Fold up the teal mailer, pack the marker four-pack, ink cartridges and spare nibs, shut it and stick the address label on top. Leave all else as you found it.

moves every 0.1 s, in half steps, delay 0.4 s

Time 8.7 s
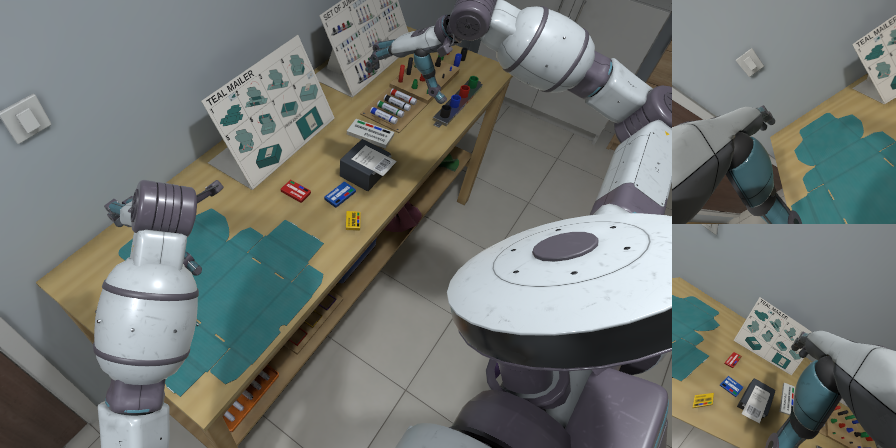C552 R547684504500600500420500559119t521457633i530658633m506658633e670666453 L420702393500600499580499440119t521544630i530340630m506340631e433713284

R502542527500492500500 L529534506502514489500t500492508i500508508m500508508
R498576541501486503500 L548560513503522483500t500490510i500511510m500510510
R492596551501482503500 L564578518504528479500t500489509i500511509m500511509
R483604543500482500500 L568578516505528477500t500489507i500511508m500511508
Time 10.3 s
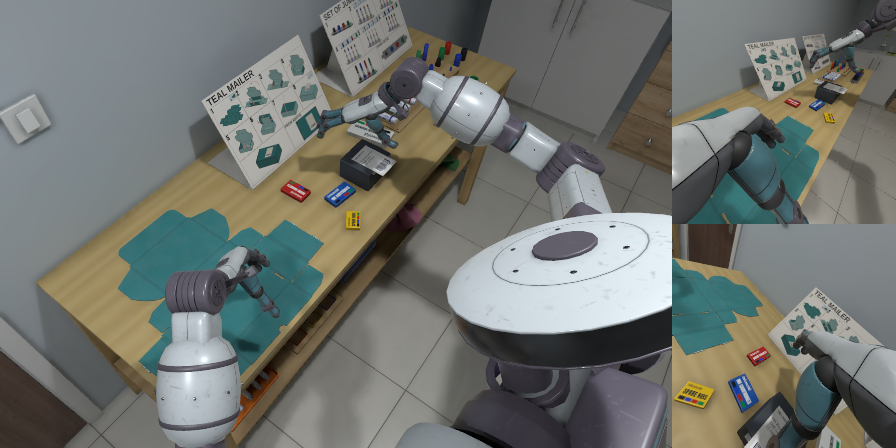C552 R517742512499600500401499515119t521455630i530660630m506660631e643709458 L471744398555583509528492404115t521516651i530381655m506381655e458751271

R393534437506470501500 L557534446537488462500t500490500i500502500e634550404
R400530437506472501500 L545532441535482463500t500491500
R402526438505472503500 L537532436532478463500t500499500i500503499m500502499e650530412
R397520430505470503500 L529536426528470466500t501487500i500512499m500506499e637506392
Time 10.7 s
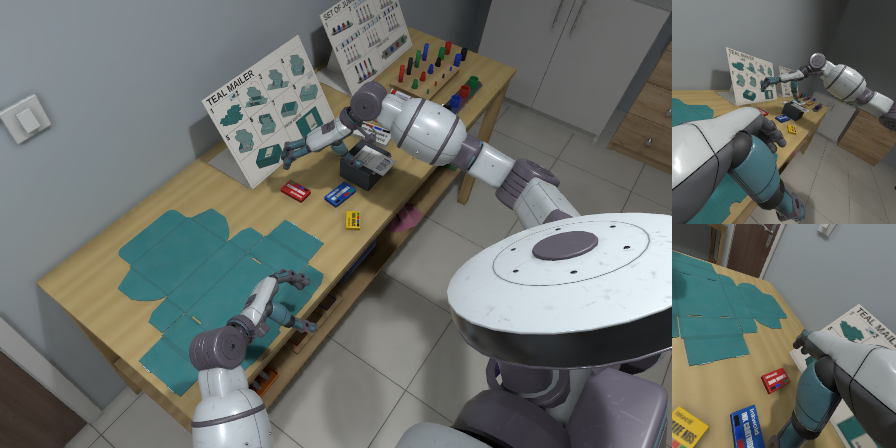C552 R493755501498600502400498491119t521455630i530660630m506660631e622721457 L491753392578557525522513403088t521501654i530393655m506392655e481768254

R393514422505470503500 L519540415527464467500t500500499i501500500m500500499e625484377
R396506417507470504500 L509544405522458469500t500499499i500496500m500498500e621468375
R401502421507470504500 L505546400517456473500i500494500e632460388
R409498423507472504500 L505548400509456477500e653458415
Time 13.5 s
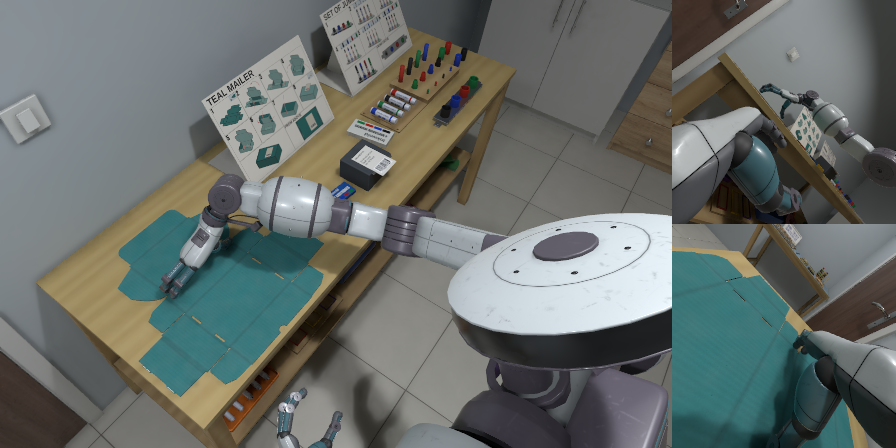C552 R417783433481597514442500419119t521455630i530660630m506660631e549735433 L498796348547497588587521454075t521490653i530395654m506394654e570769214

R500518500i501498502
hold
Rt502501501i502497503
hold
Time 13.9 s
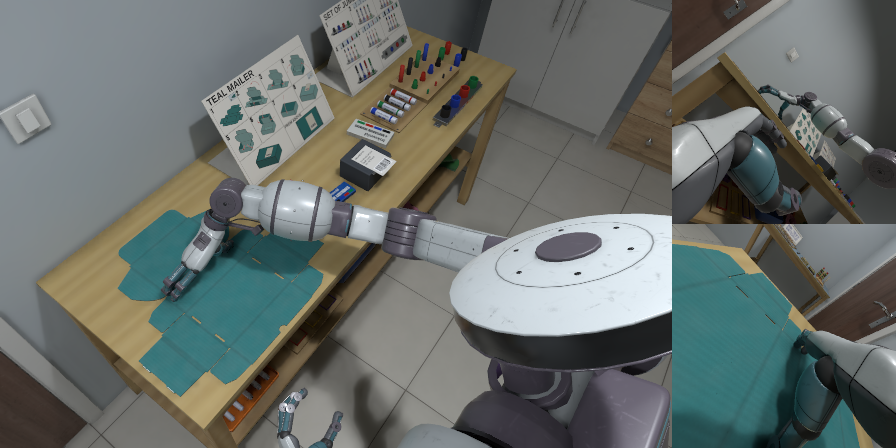C552 R417785433480597513442499419119t520455629i529662629m505660631e550736431 L499796348547497588586521454075t521490653i530395654m506394654e570769214

Ri502496503
R504520498i503496503
R515520483
R528520470t503502501i504495503
R536518461i505495504e544524506
R538518457t506502501e545524507
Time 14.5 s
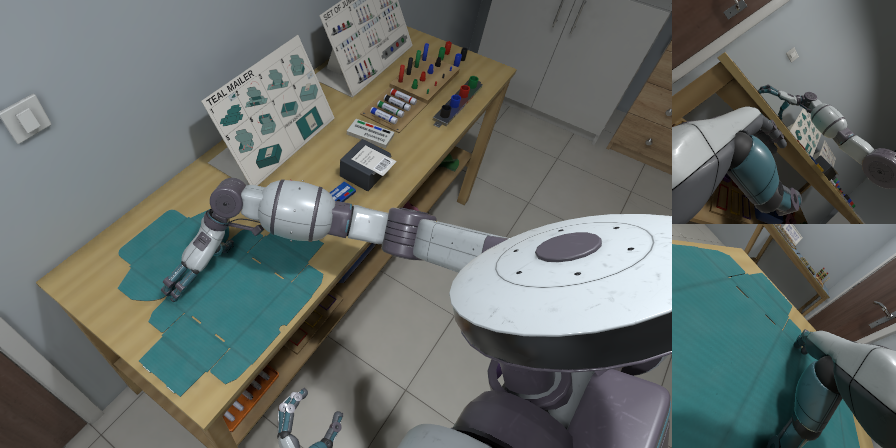C552 R417785433480597513442499419119t520455629i529661629m505660631e550736431 L499796348547497588587521454075t521490653i530395654m506394654e570769214

R540518459t507502502i506494505e545524504
R538518457t507501502e542524500
R538518460t508502502e540522499
R538520457i506494505e539520498
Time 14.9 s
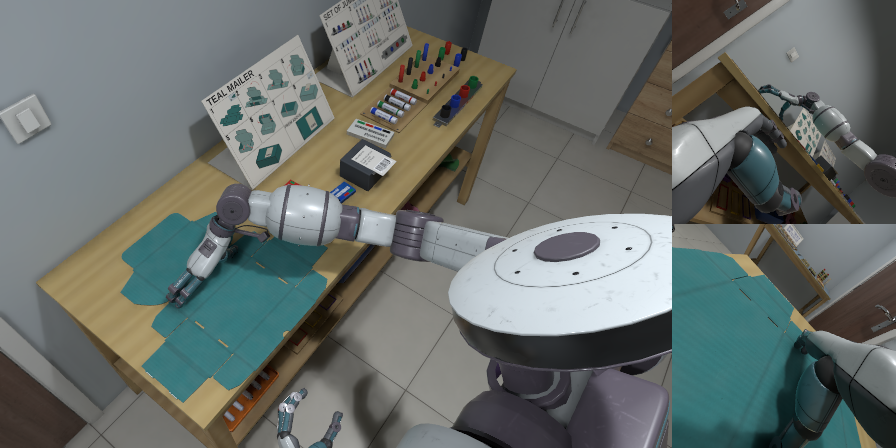C552 R422785427480597514441499419119t518455629i528661629m505661631e555739432 L498796348547497588587521454075t521490653i530395654m506394654e570769214

R540520459501498498500t508502502i506494505
R539520459i506494504
R541520457
R539520456i507495503
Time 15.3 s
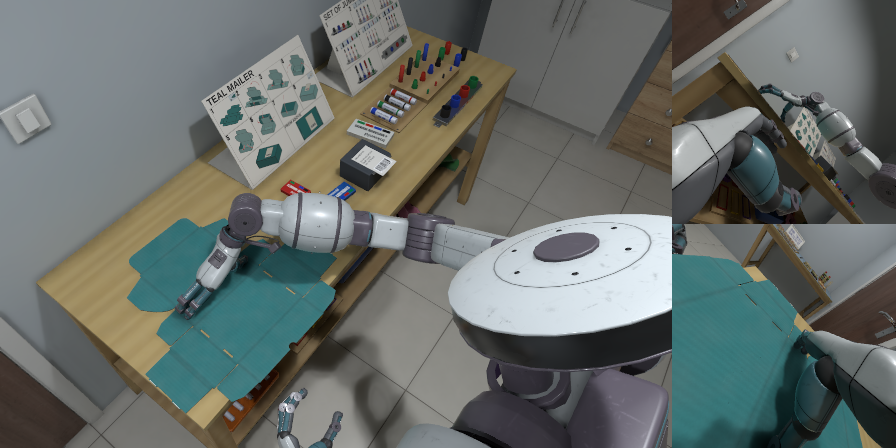C552 R429785419480597514441499419119t520455629i529661630m505660631e563743434 L498796348547497588587521454075t521490653i530395654m506394654e570769214

R537520459t507503502i507497503
R531520465
R521520478i508498502
hold
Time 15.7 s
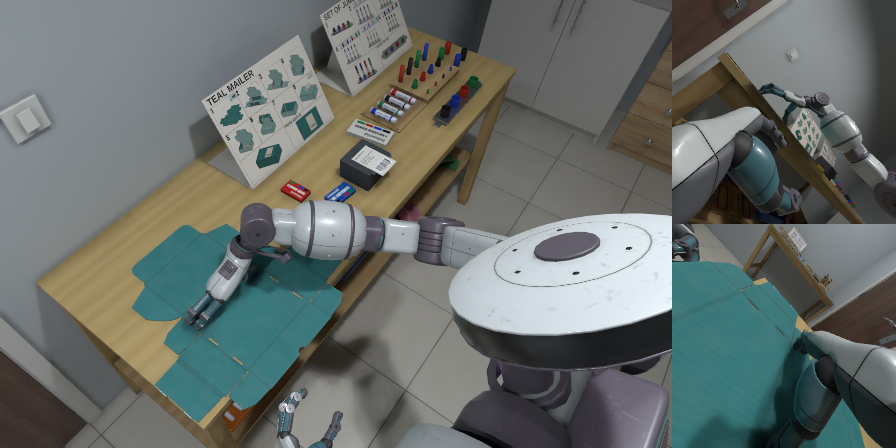C552 R436785412479597514441499419119t521455630i528658631m505660631e570746434 L498796348547497588587521454075t521490653i530395654m506394654e570769214

Ri507499501
hold
R508522495501500498500
R517522492501502498500i506500501
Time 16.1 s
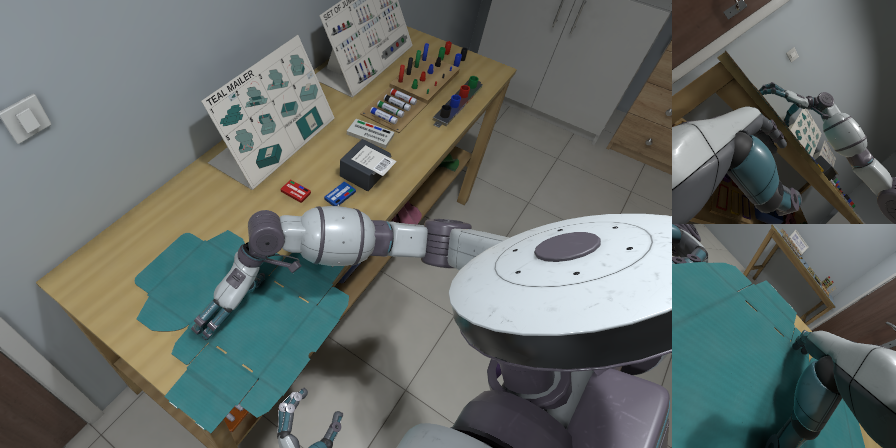C552 R441785406480597514442499419119t522455630i530658631m505660631e575748434 L498796348547497588587521454075t521490653i530395654m506394654e570769214

R524520487501504498500t505503501i505500501
R530520486500504500500
R530520486500504500500
R530520486500506500500t506501500
R525520490i502498502
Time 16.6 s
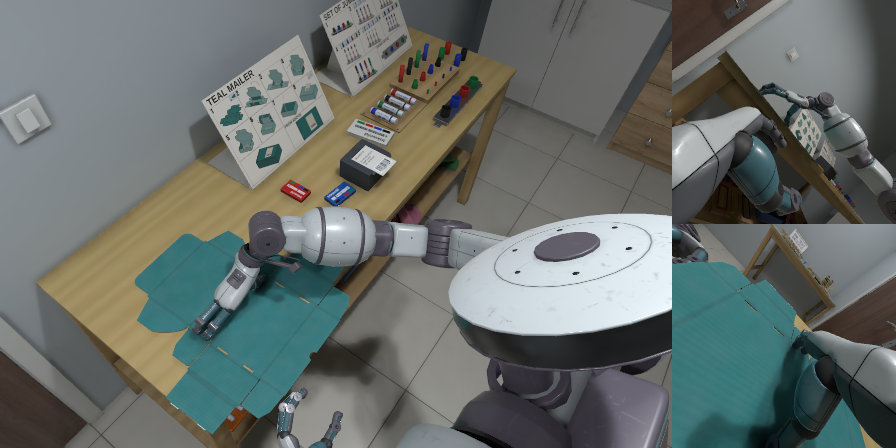C552 R442785406480597514441499419119t522456630i531659631m505660631e575748434 L498796348547497588587521454075t521490653i530395654m506394654e570769214

R518520494i501497502
R508520498t506500499
R506520499498502499500t506499499i500496503
hold
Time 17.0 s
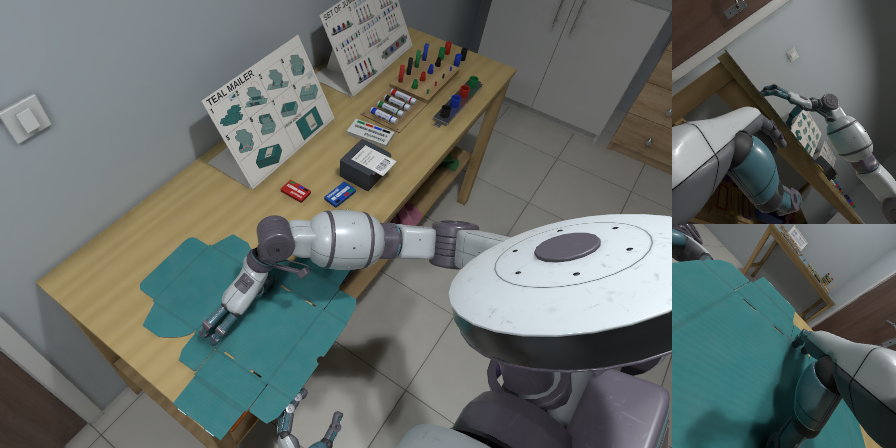C552 R448785403481597515438500422119t521457631i533661630m505660631e581750434 L498796348547497588587521454075t521490653i530395654m506394654e570769214

Rt506499499i500496503
Rt506499499i500496503
R503512502i500496503 L500500504
R506490506t506499499i500496503 L497500517500496500500
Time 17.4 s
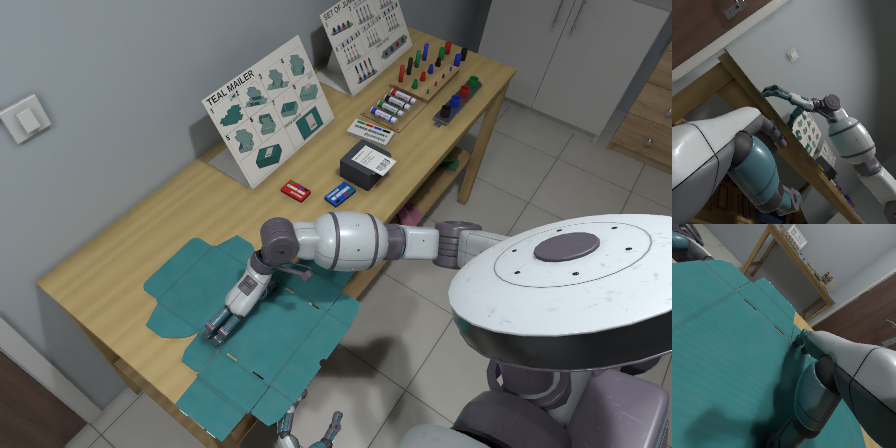C552 R449785403481597515438500422119t521456631i532661630m505660631e582750434 L498796348547497588587521454075t521490653i530395654m506394654e570769214

R511474521497500498500i499496503 L497498528500494500500
R526474558494496491500t501499499 L497496531
R541486593489494484500t497499499i499501499 L499498525500496500500
R549496612486492480500t496499499i499503498 L499500513
R546502605485490482500t496500500 L501494506
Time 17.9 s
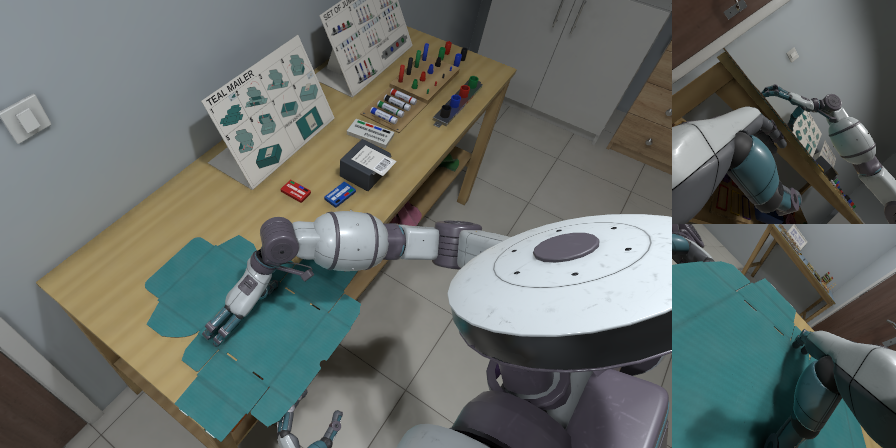C552 R449784403482597515438501422119t525456630i532659631m505660631e582750434 L498796349546497589587521455075t521490653i530395654m506394654e570769215

R534510582489492487500t498500500 L501470498498504499500
R523524551493496489500i500501499 L499442497497506498500e461484448
R510534522 L492408498492510498500e425476423
R501534506 L483386501490514496500e395472419
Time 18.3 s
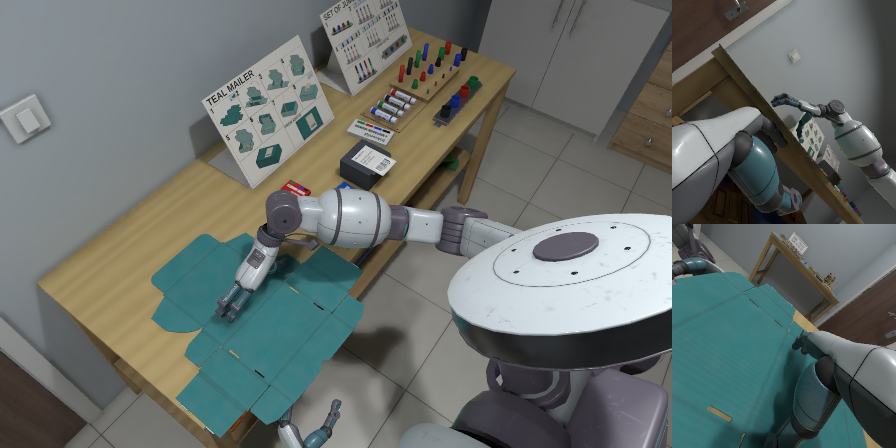C552 R457781419490599508441501419119t523455630i530658632m506660631e585743441 L497795354544497590588521458075t521490653i530395654m506394654e571771219

R500526500 L473382509490514496500e388478441
Rm500499502 L465390516492514498500e370478456
R501520498m500498503 L454396526491514499500e331470462
L442400533491516499500e294452468
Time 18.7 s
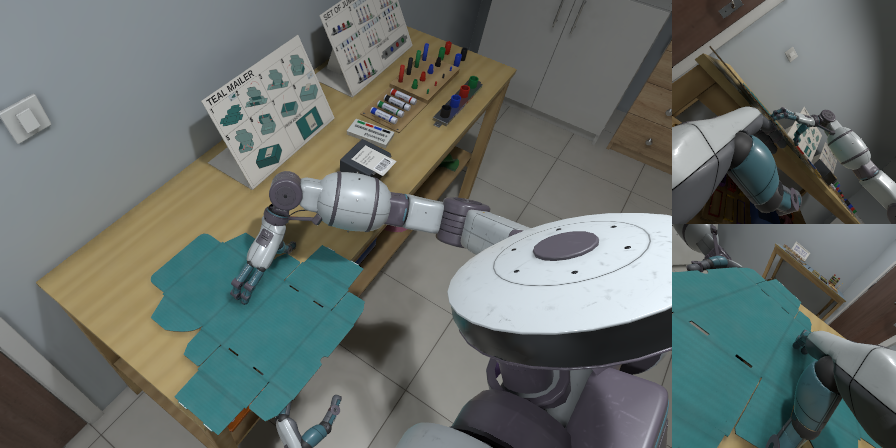C552 R462784431497600501445499417119t522455630i530660630m506661630e585741443 L497781354549499587586517452075t521490653i530395654m506394654e557767205

Ri500497502 L434406539492512498500e294444488
Rm500497504 L425414546494508499500i501499500e315444511
L431432544e354452523
Ri500497503 L446450535497504501500
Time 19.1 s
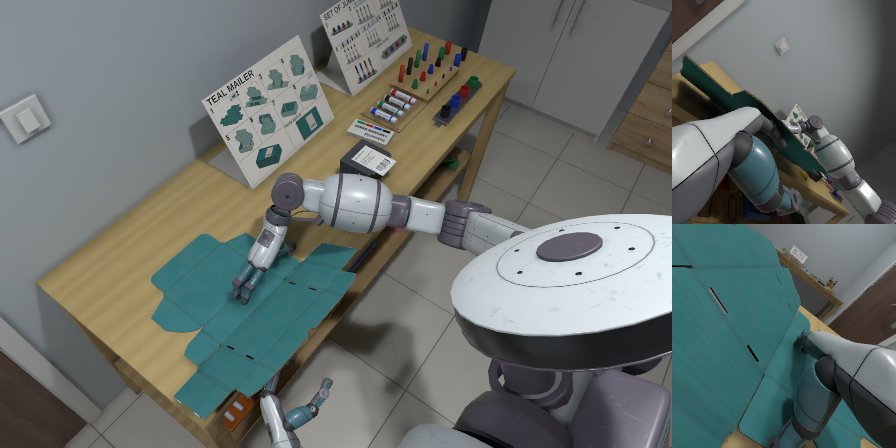C552 R462785431495600500444497417119t521455629i530661629m506662629e586741443 L490758357558504581581512442075t521490653i529395654m506394654e522759196

Rt500501501m500496505 L466472521
L484488511
Rm500495505 L504506498502498501500
Rt499502501m500495504 L524524484
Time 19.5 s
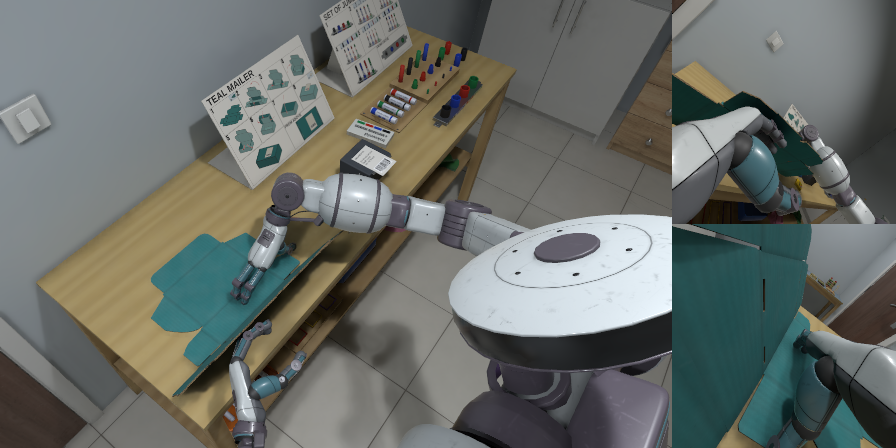C552 R462785431495600500444497417119t522455629i530661629m506662630e586741443 L477743365562507578577509437075t521490653i530394654m506395654e495751197

L546546472503498499500
Rm500494504 L563568459503496499500m500499501
L572590455506492501500e672550479
Ri500499500m500494504 L573604458509488501500e687546490
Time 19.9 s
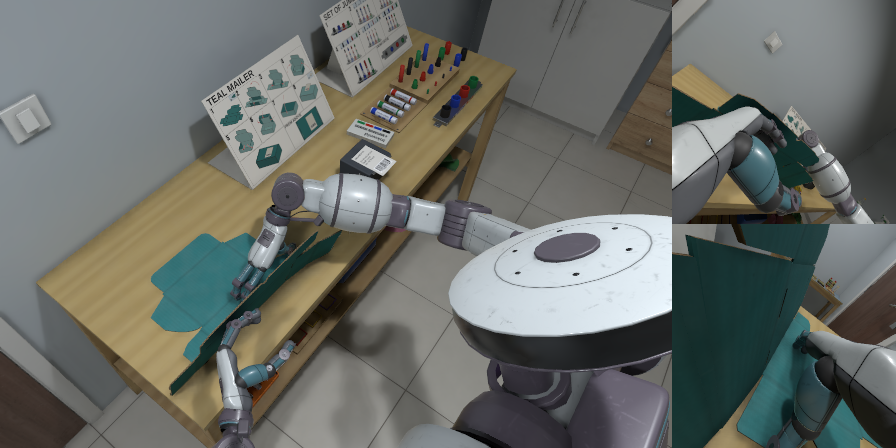C552 R461785431495600500444497417119t522455629i530660631m506662631e586741443 L474741366563507578577509437076t521490653i530394654m506395654e491749198

Rt500502502 L567612471511484502500i499500500e679540507
Rm500493504 L564614488511484502500m500500499e660536526
R503510499t501502502i501500500 L563612501508486502500e657534550
R507488497 L565612509506486501500e662532569
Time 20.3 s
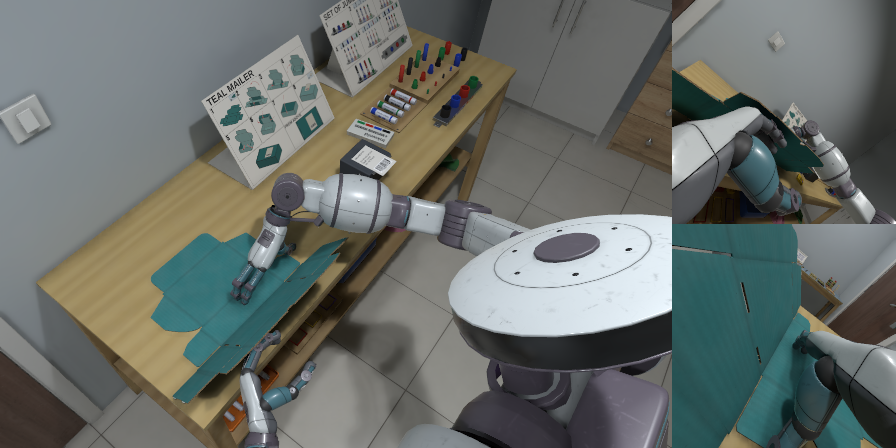C552 R462785431495600500444497417119t521455629i530659632m506662631e586741443 L485753359560506580579511440076t521490653i530394654m506394655e514756195

R516464486508498495500 L560606513506488501500e637524575
R530440467511498505500t501500500i500501499 L541590513508490502500e590520567
R546438444512500515500t500499499m500503498 L519564512507494504500e549516554
R562464425516500524500m500505497 L507534504
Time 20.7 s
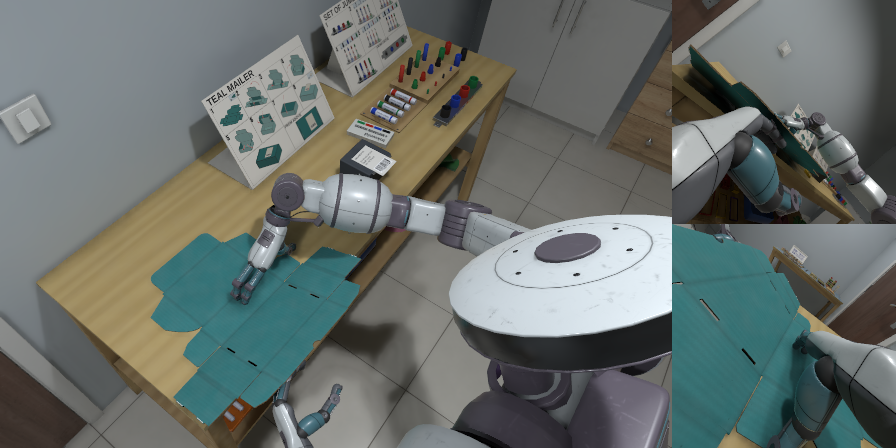C552 R462785431495600500444498417119t521455630i530659631m505661632e586741444 L501778356549500587586517451076t521490653i529394654m506394654e559766205

R559494426515500526500
R542532446508498514500
R521554470m500501499
R505556489
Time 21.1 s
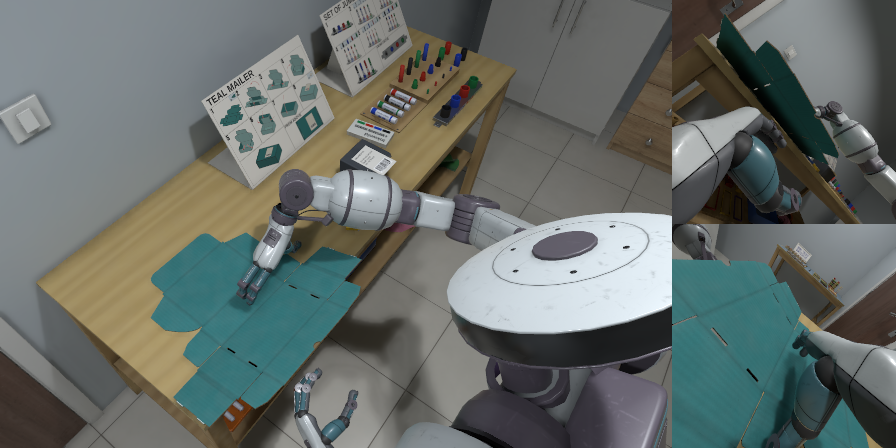C552 R469774423489599508444501417119t522456631i530659630m506657634e599740446 L508794359543496590588521458076t521490653i529394654m506394654e573769217

R502546497
R501536498499500502500
R501528498
Ri500499501
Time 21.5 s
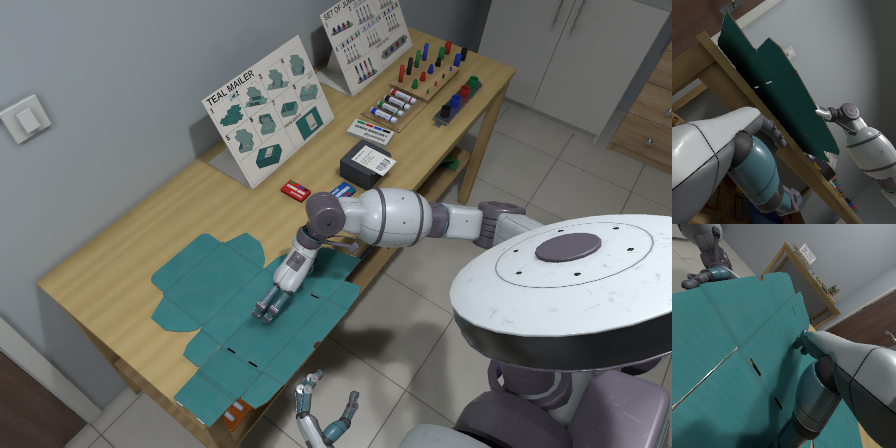C552 R476779414480597514445500417119t521456630i530660630m506660632e608743443 L508795359544496590588521458076t521490653i529394654m506394654e572769216

R500520500501500498500 L499502502
Rt502501501i502498502
Rt503501501
Ri502497503
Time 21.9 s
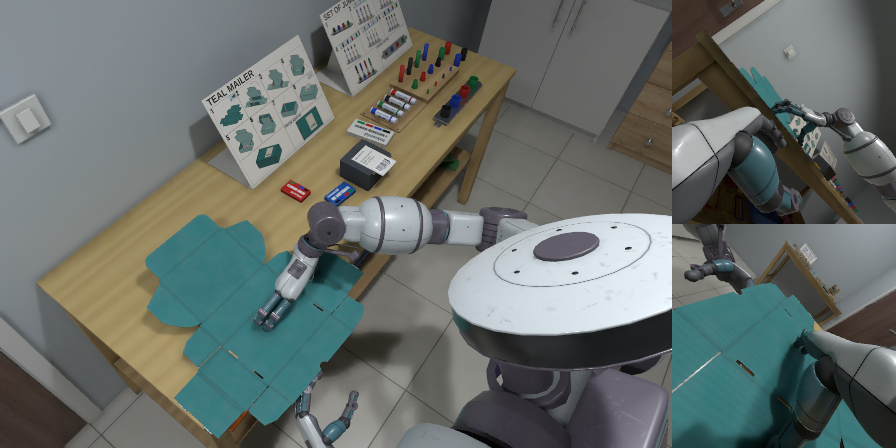C552 R476785414479597513445499417119t520455629i529661629m506660631e610745442 L508794359544497590588521458076t521490653i529394654m506394654e572769216

hold
Rt504501501i503496504 L496502502
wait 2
Ri504495504
Rt504502501
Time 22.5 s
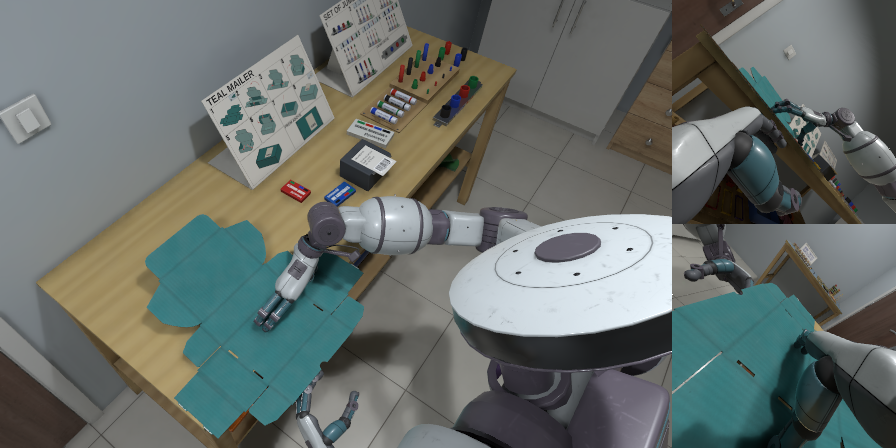C552 R476785414479597513445499417119t520455629i528661629m506660631e610745442 L508795359544497590588521458076t521490653i529394654m506394654e572769216

L497500501
R500524500i504495504 L499484494497506498500
R500528500t504502502i504494504 L500464488493514496500
L499444490490514494500
Rt505502502i504494505 L495432497488510493500
R502528501i504493505 L486426508487508494500i501501500e386470433
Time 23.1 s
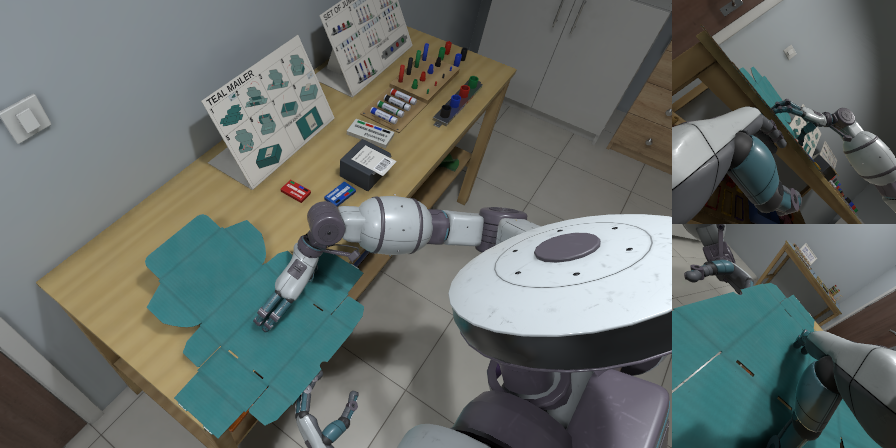C552 R476785414479597513445499417119t521455629i529661629m506660631e609745442 L508794359545497589588520456076t521490653i529394654m506394654e570769215

Rt505503502 L476428516489506495500e366472446
L466438524i502500500e377482471
Ri504493506 L461452530497502501500i502499500e401492498
Ri504492506 L456464534e413498512
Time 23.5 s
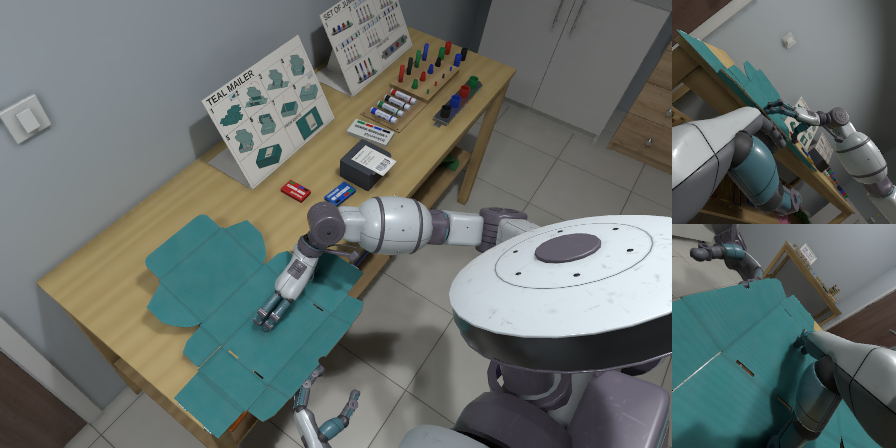C552 R476785414479597513445499417119t521455629i529661629m506660631e609745441 L508783357552501585585512448076t521490653i528394654m506394654e558765203

Ri505492506 L454474537498500503500
Rt505503503 L454490537497500505500m501498500
Ri506491506 L456502534493500507500i499500500
Rt505504503 L462514531490500508500m501497500
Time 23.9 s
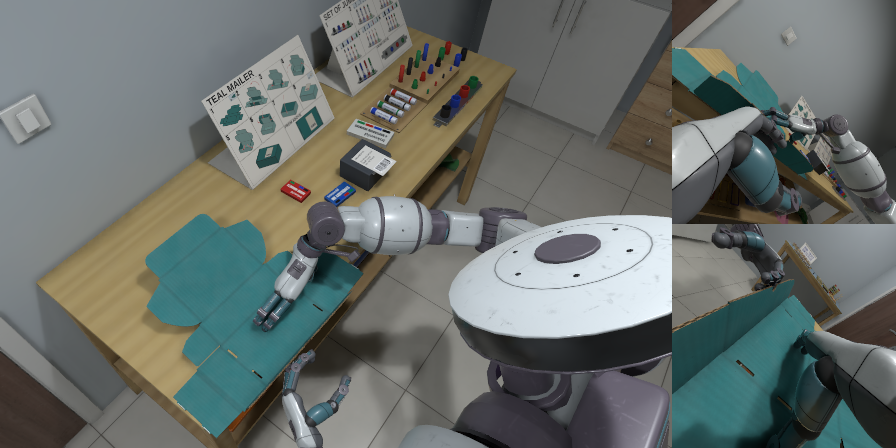C552 R476785414479597513445499417119t521455629i529661629m506660631e609745442 L502771361554503584584508446075t521490653i530395654m505396654e533761196

L467518527490500508500
Ri506491507 L478516517492500505500
Lm499497500
Ri506490507 L492502486501502498500
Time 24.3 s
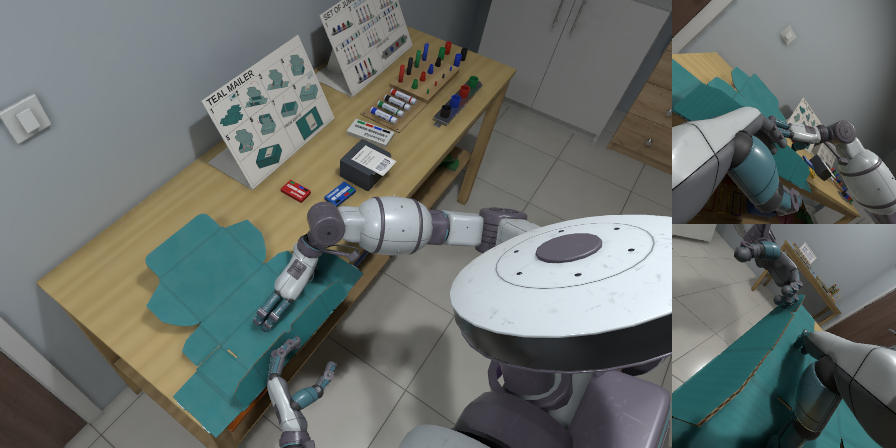C552 R476785414479597513444499417119t521455629i529661630m506660631e609745441 L493769368553508584584508446075t521490653i530395654m506396654e516760199

Ri507490507 L487496464505502496500
L487494441508502495500m499497500
Rt505505503 L487496429509500494500m499498500e592498460
Ri507489506 L490500421506500494500e587490457
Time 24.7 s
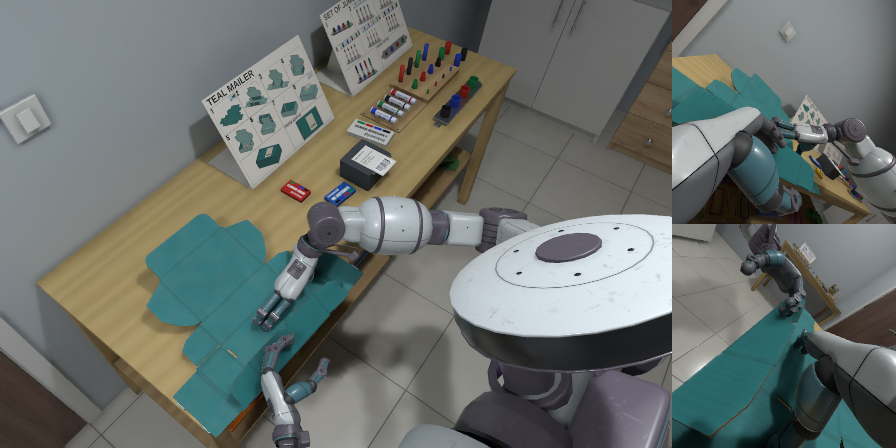C552 R476785414479597513444499417119t521455629i529661630m506660631e609745441 L490771370552513584584509446075t521490653i529395654m507395654e505757200

L487500417505500496500m499499500e577478455
Rt505505504i507489507 L481488409497496498500
L472470401487490499500m499500500
Ri506488508 L448468405481498500500
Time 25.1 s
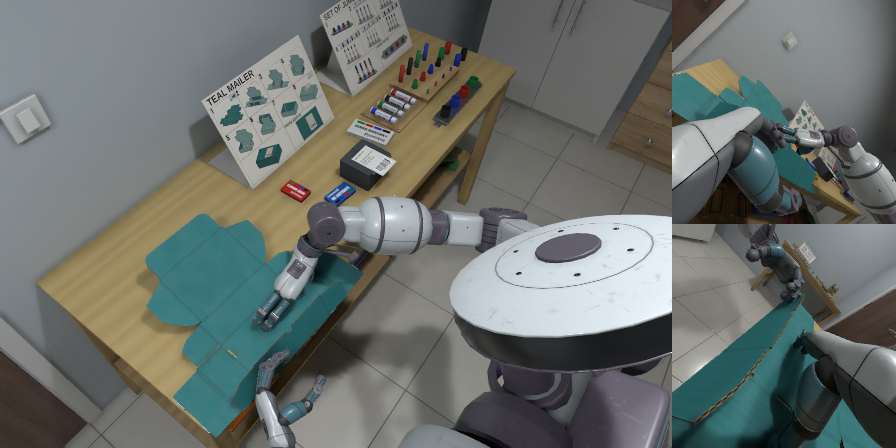C552 R476785414479597513444499417119t521455629i529661630m506660631e609746441 L488769355553506584584509446076t521490653i529395654m506393654e523757192

L420476416482512503500m500501500e412394432
L390492435485524502500m501502500e382414467
Rt506506504 L377504453487532502500
Ri506488508 L383508480490534501500e389482533
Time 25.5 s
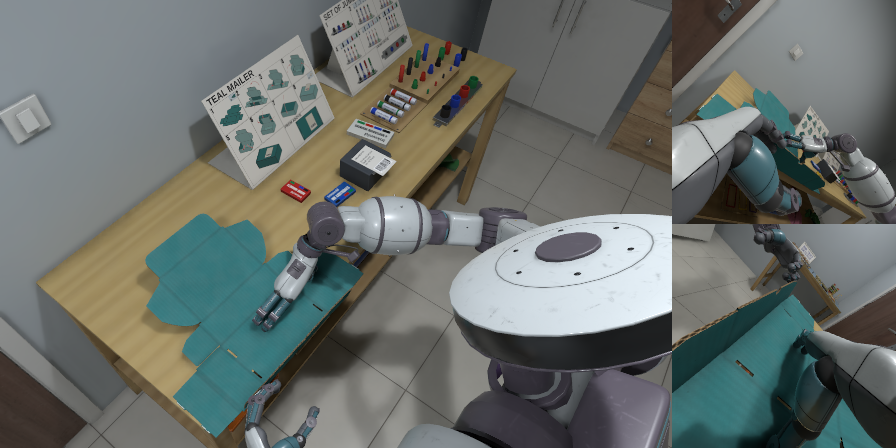C552 R476785414479597513444499417119t521455629i530661630m506660631e609745441 L483764335550512585586504449076t521490653i529395654m505392654e525740175

L400508507493530500500e416524557
Ri506487508 L413510524494526499500e437552572
L418510530494524499500e449566584
L419510533494524501500e450568594
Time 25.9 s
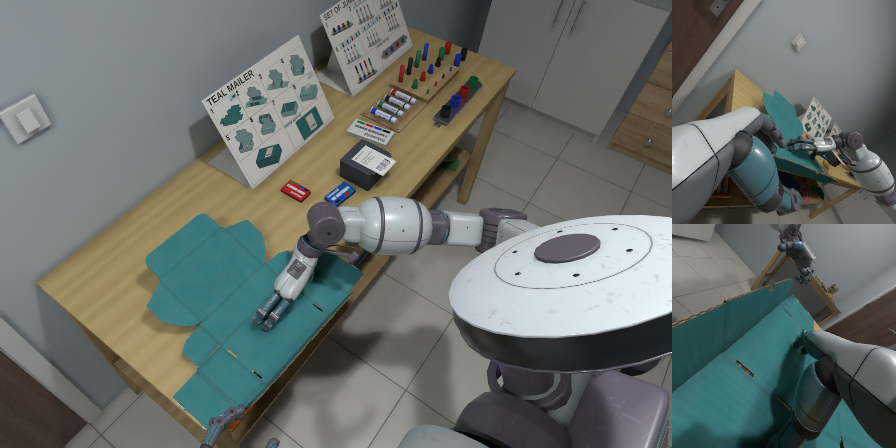C552 R476785414479597513444499417119t521455629i530661630m506660631e609746441 L463763324564520574575501434076t521490653i529395654m506394655e506728172

L418512534494524501500e450568605
Ri506487509 L418514539494524501500e447564620
Rt505507504 L416514545493526500500e444560637
Ri505486509 L415514547493526500500e440550651
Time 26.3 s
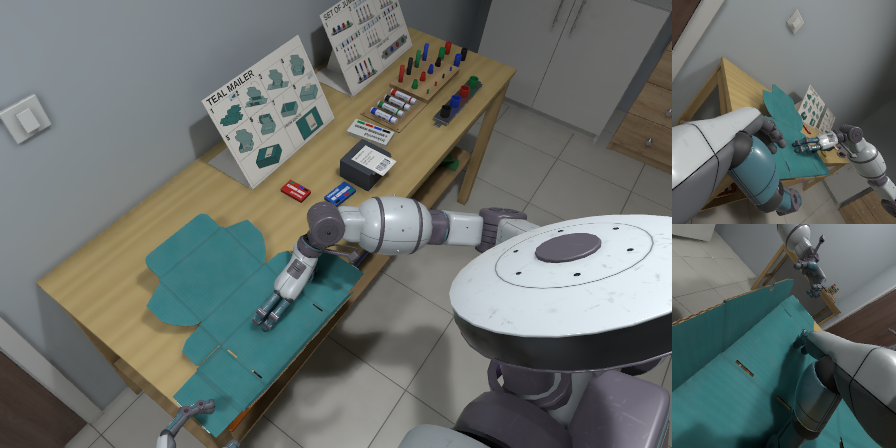C552 R476785414479597513444499417119t522455629i530661630m506660631e609746441 L446765328578522559561497421076t521490653i529395654m506394655e491737186

L411516558493522500500e431526650
Rt505506504 L407518572494516499500
L405520582491512499500
L406522585491510499500
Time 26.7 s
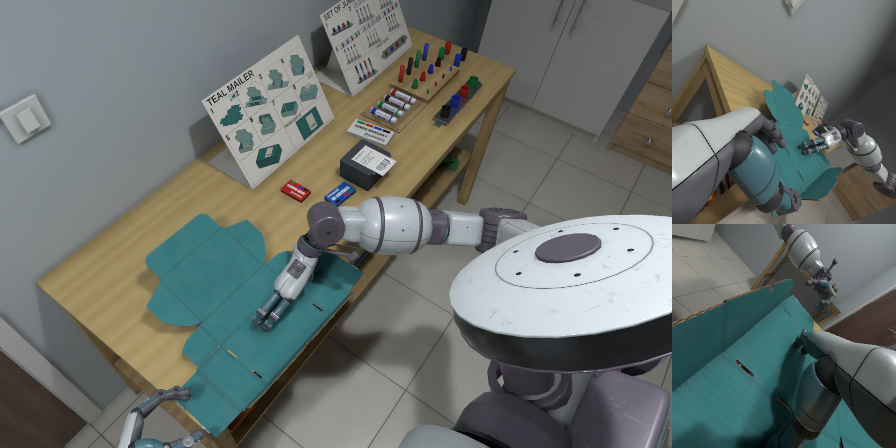C552 R476785414479597513444499417119t522455630i530661630m506660631e609745441 L429767334587523543545494411076t521490653i529395654m506394655e480751211

Ri505485509 L418520588493506500500e432462641
L445522590494504501500
L475522583496504502500
L499518567
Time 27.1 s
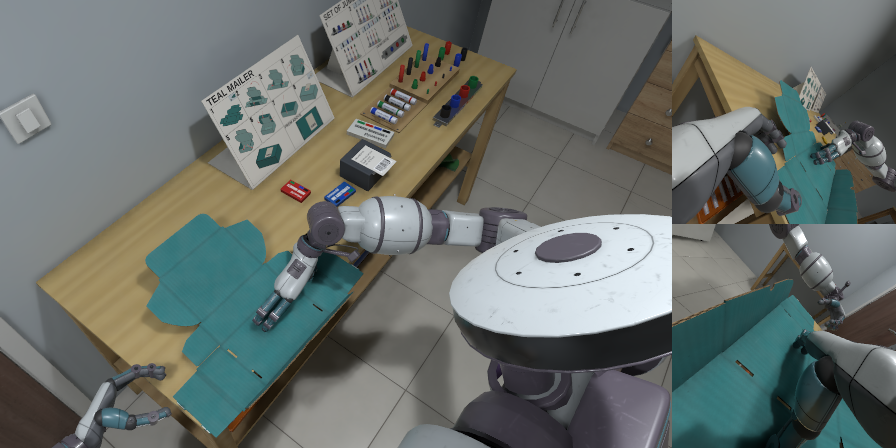C552 R476785414479597513444499417119t522455630i530661630m506660631e609745441 L409771348592523531534489407076t521490653i529395654m506394655e463752241

Ri505484509 L511514544
L508508521
hold
hold
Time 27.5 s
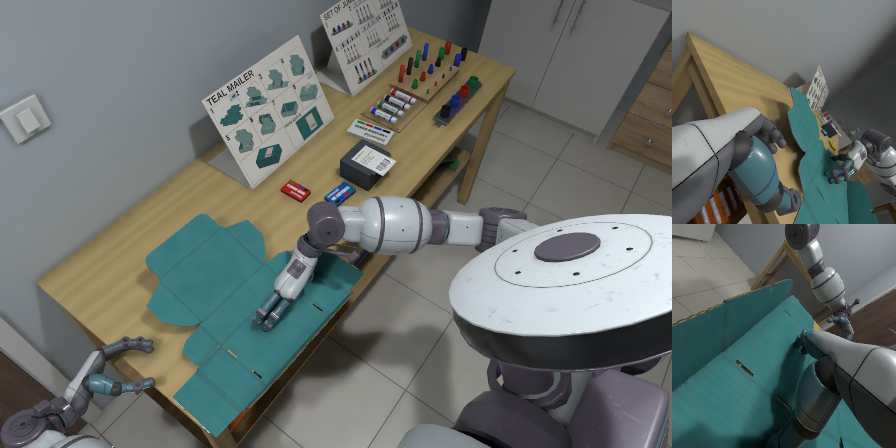C552 R476785414479597513444499417119t522455630i530661630m506660631e609745441 L399774365594523527530487406076t521490653i529395654m506394655e451744268

Rt504507505
hold
Ri505484509
L499504502
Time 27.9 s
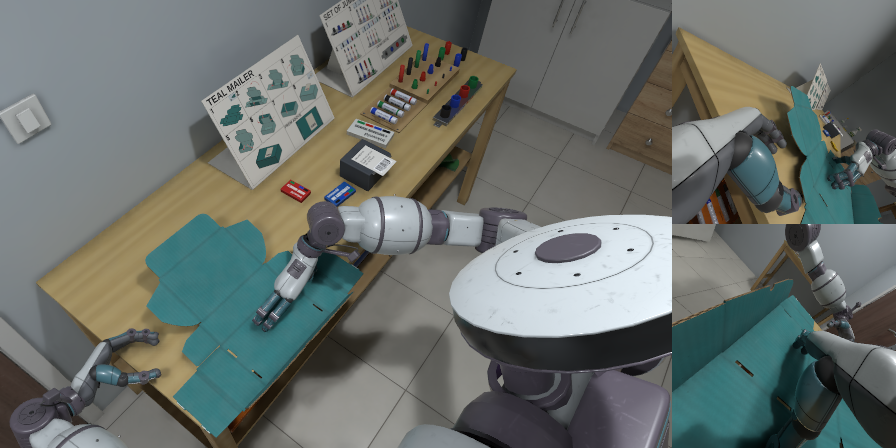C552 R476785414479597512444499417119t522455630i530660630m506660631e609745441 L401775369593524527531487406076t521490653i529395654m506394655e452745272

Rt505507505
L498504503
hold
L499502502498500499500
L505502510
R504532500i504484509 L516502528498500499500
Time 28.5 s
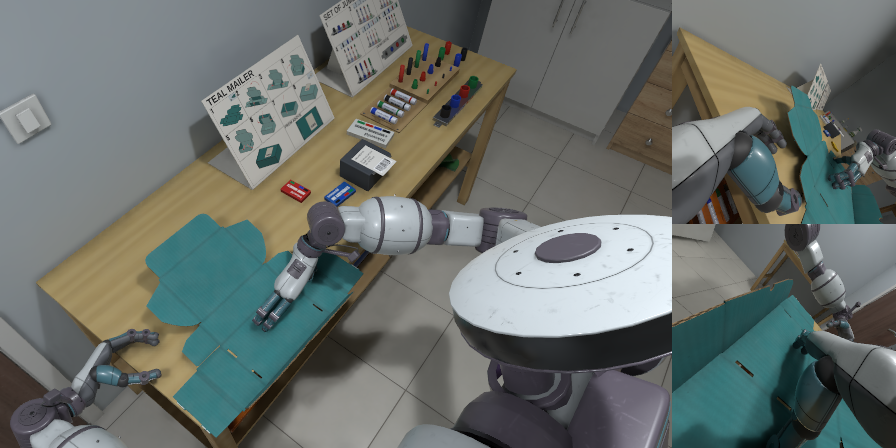C552 R476785414479597513444499417119t521455630i530660630m506660631e609746441 L401775369593524527531487406076t521490653i529395654m506394655e452745272

L531502552496500500500
L543500571494502499500
L552500579492502498500
Ri505484509 L560500574492502498500
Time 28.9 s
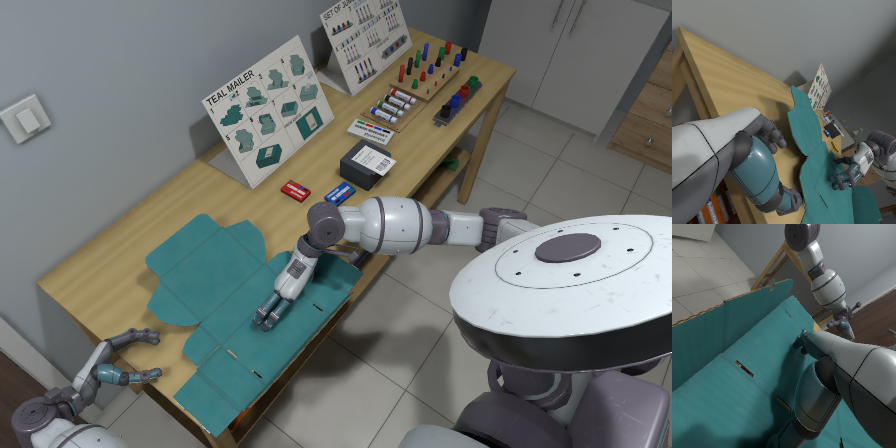C552 R476785414479597512444499417119t521455630i530660630m506660631e609746441 L402775371593524527531486406076t521490653i529395654m506394655e452745273

L565500547496500500500
Ri505483509 L566500503499500502500e531538449
Rt505508505 L565502467501500506500e534538422
L562502453504500505500e537536417
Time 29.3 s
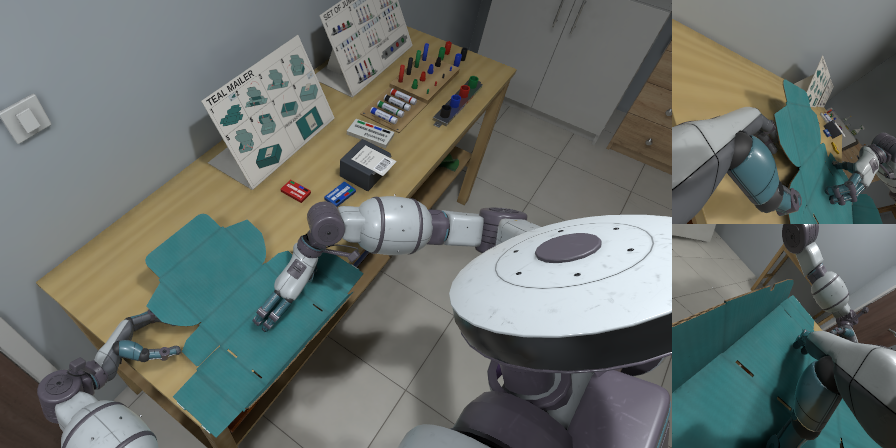C552 R476785414479597512444499417119t521455630i530660630m506660631e609746441 L411775384594524525529481406076t521490653i529395654m506394655e455747277

L555500456504498505500i501500500
L545502464507494507500
L538500469510492511500
L538504472510492511500
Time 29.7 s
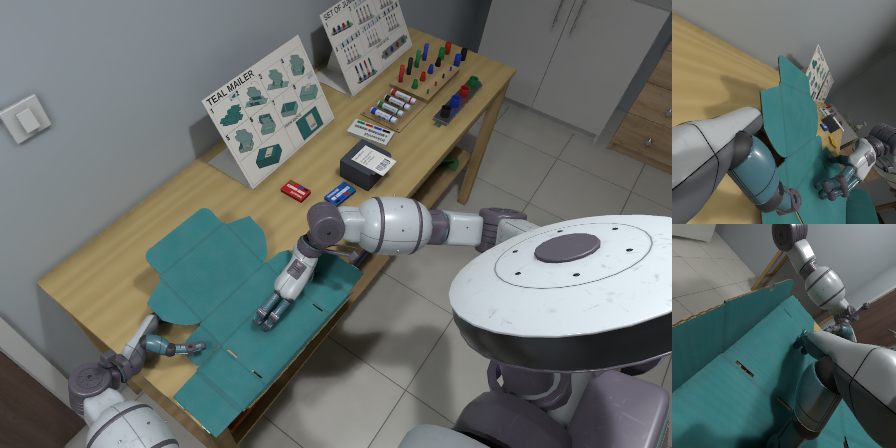C552 R476785414479597513444499417119t521455630i530660630m506660631e609746441 L426775384593527524529481406075t521490653i529395654m506394655e461754270

L534504479512488512500i500503501
Ri505483510 L528504489512482515500i500505501
L523502497513478517500
L521502504515476518500i500508500
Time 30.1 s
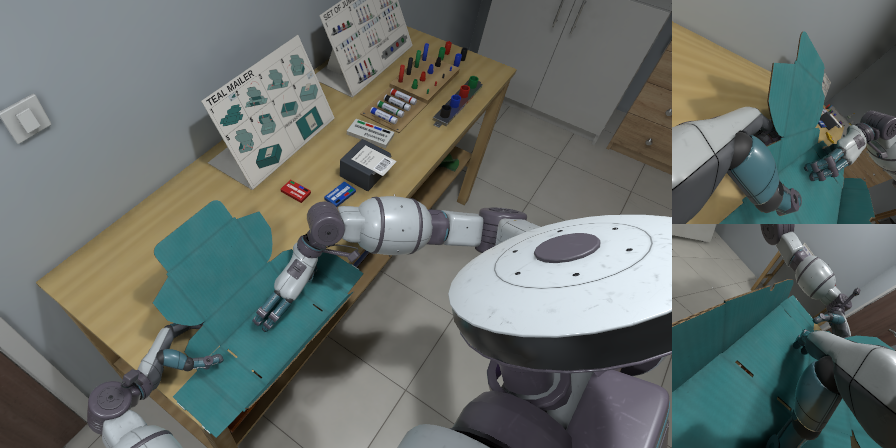C552 R476785414479597512444499417119t521455630i530660630m506660631e609746441 L436775376589533531536489407077t521490653i530391654m506394655e472762252

L521500508515476518500i501508500
L522500511516474519500
Ri504483510 L522500511516474519500i501507500
Rt505508506 L520502510516474519500
